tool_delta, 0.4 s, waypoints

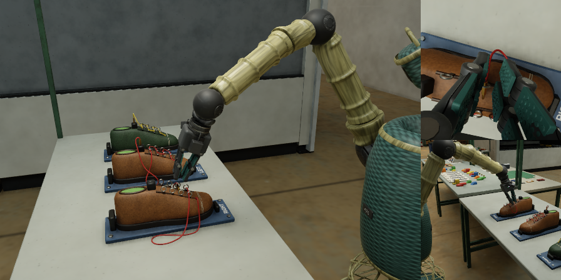R -95 466 979, -37 93 6, 91 35 22, 16. Camera 1426, 0 35 94, 100 1 0

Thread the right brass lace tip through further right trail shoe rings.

R482501493501540497500
